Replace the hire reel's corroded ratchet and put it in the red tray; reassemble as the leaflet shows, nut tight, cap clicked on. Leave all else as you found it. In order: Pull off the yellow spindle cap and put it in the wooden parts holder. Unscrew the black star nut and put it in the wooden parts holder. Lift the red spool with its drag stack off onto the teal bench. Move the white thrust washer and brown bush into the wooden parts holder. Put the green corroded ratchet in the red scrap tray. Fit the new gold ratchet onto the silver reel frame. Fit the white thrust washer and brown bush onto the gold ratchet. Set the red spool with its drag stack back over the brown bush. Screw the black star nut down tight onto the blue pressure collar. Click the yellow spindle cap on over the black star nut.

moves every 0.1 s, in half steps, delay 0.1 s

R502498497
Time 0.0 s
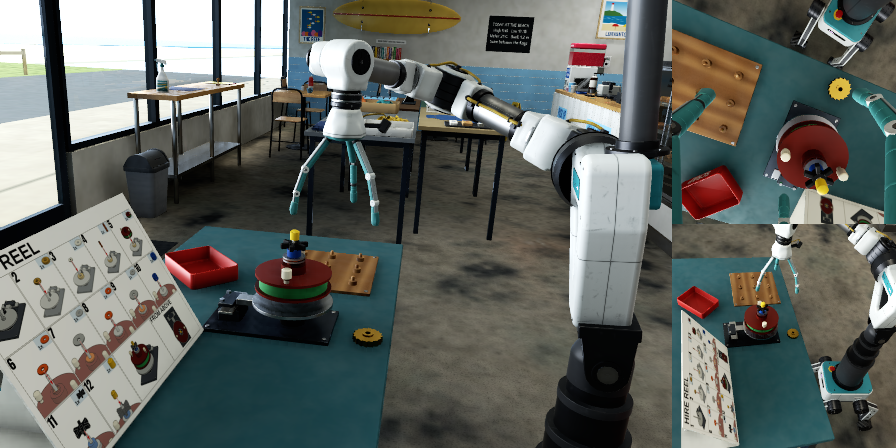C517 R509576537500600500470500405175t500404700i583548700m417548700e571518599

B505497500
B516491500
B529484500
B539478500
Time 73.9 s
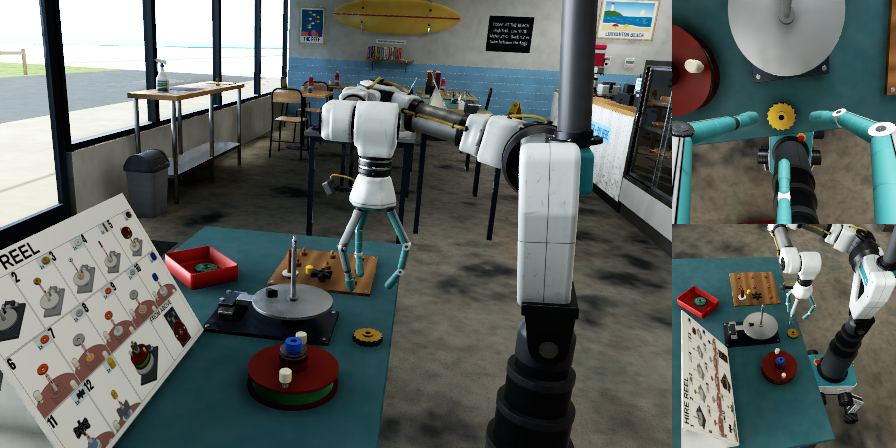C517 R523607505500600500572500570069t500459700i536521700m465521700e527532593

R506568495500498500500
R503538495
hold
hold
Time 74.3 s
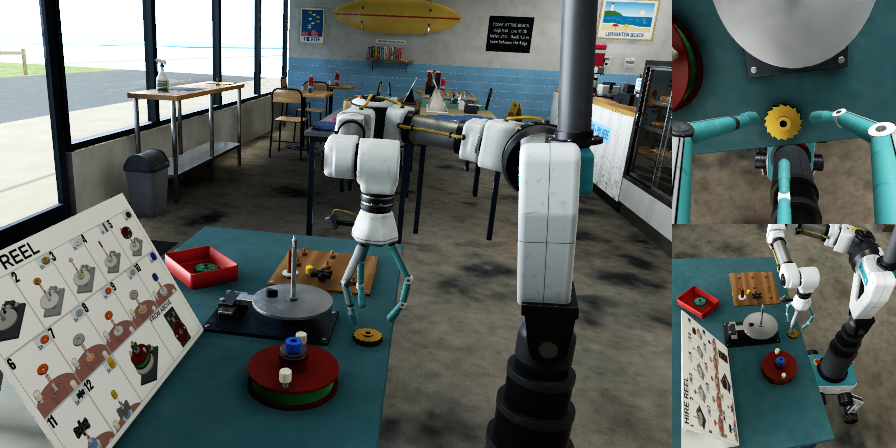C517 R524618504500600500571500571069t500459700i536521700m465521700e526537592

hold
R501508498
R501520498
R501536498
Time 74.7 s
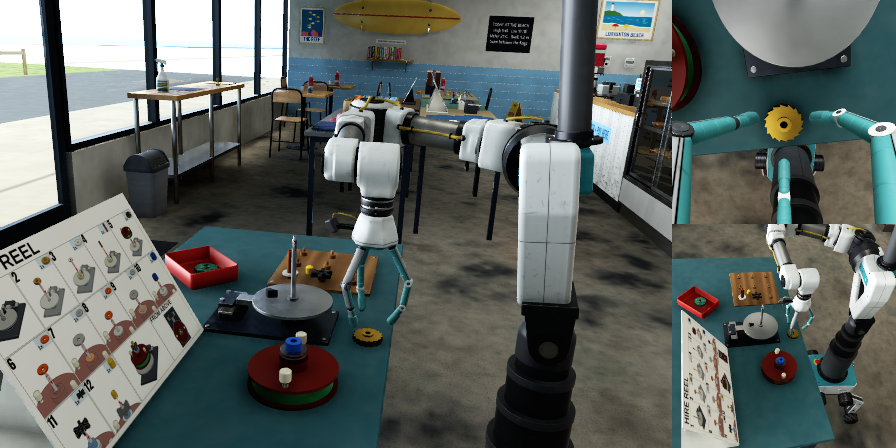C517 R524619504500600500571500571069t500459700i536521700m465521700e526538592

R500546497
R502546497
R502536497
R502520497
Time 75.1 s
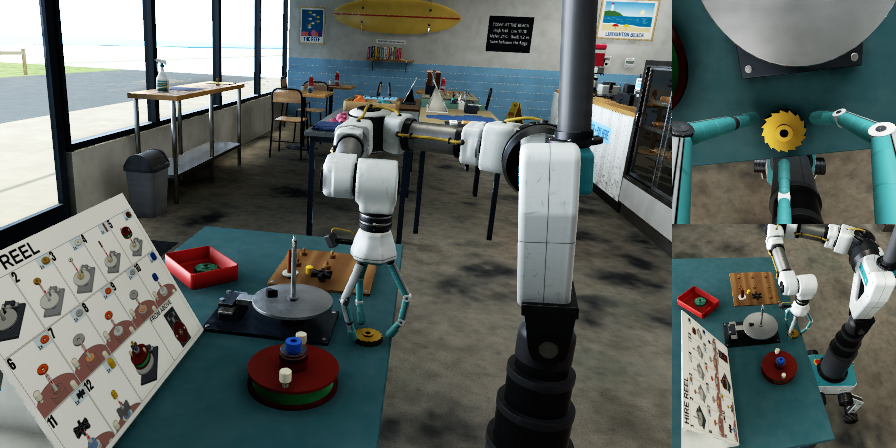C517 R524627504500600500571500570069t500459700i536521700m465521700e525542592

hold
hold
hold
Rt500506500i495497500m505497500
Rt500512500i490494500m510494500
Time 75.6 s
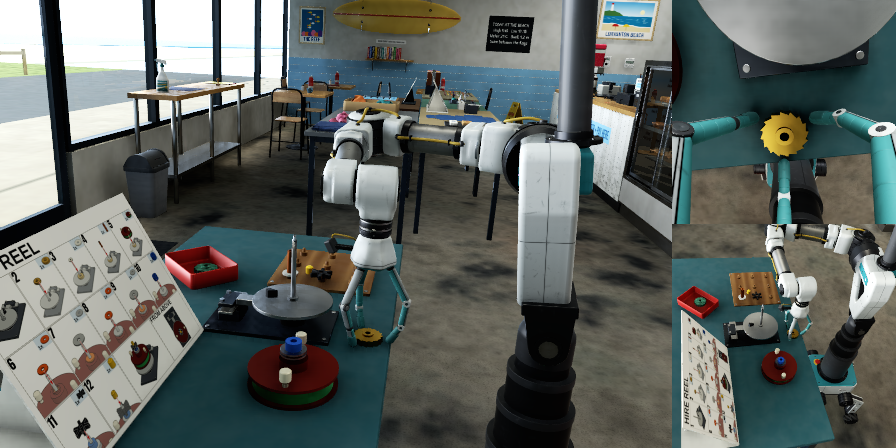C517 R524629504500600500571500570069t500460700i535520700m465520700e525544591

Rt500503499i496498499m504497499
Rt500510498i487492497m513492497
Rt500517495i478487493m521488493
Rt500522494i473484491m527485491
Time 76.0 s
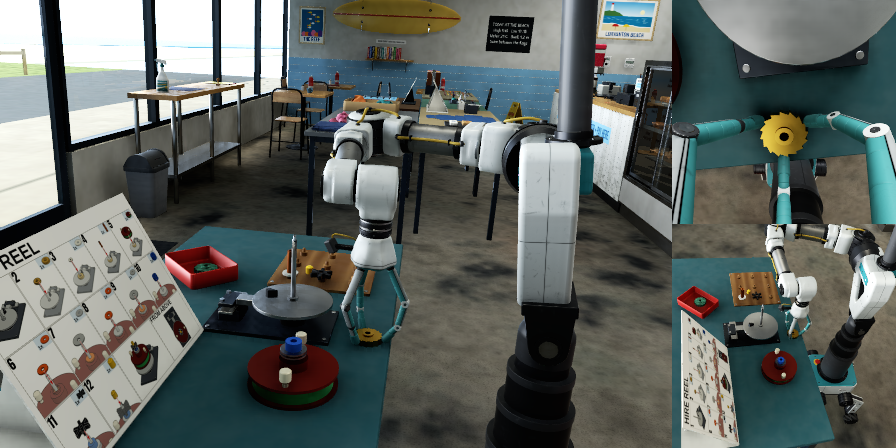C517 R524629504500600500571500571050t500468699i528516699m473515699e525544591

hold
R501498498t500519495
Rm526484492
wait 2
R501482498e503484502
R501460498
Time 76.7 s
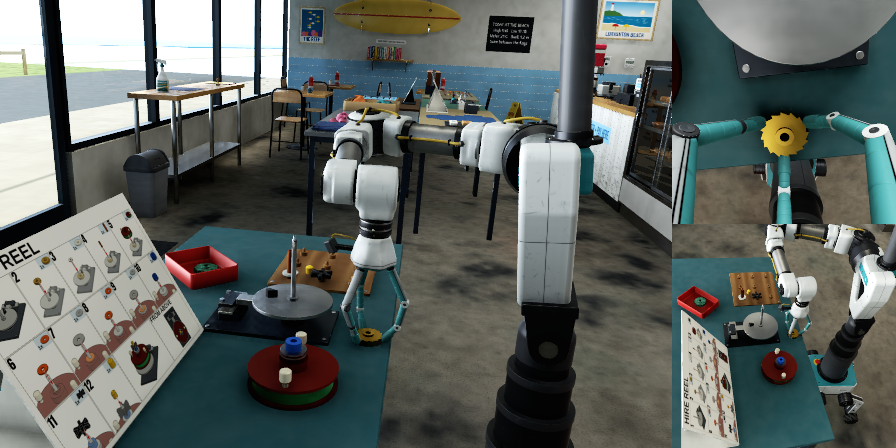C517 R524629504500600500571500571049t500470698i527516699m473516699e525544591

R500428497
R498402499
R493380500
R486368502
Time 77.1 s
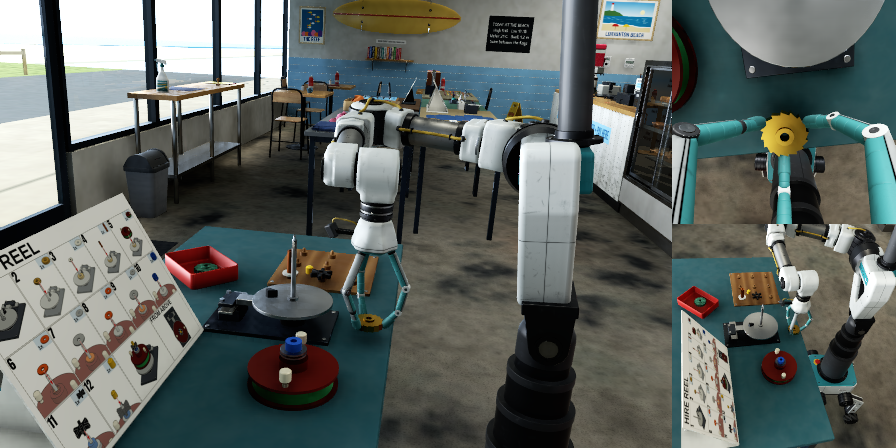C517 R524619504500600500571500571049t500470698i527516699m473516699e526538592

R475366507
R463370511
R443380519
R424394525
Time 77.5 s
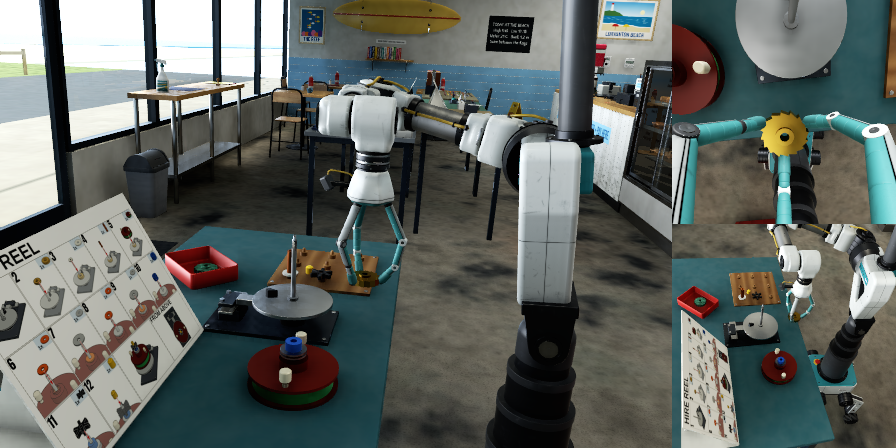C517 R520596505500600500571500571049t500470698i527516699m473516699e528526593

R402418532500502500500i473485491m526485491e514468508
R389440537
R386460540
R396474537
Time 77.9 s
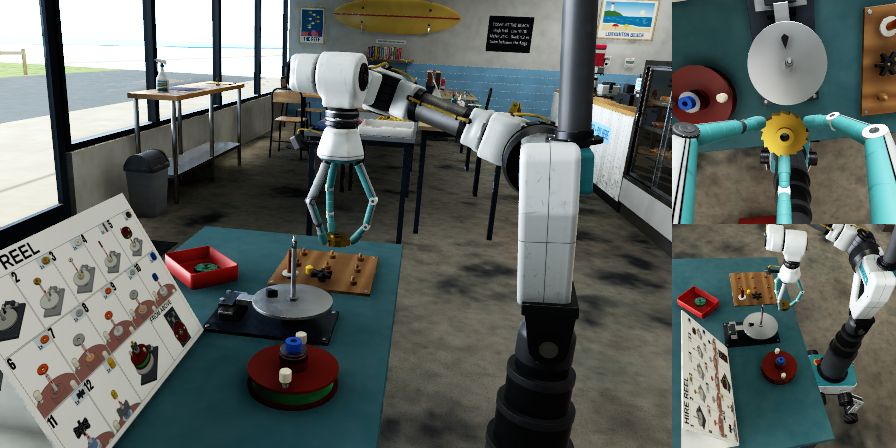C517 R504581511500600500571500570049t500470698i527516699m473516699e531520595

R420490527
R447504517
R474506506
hold
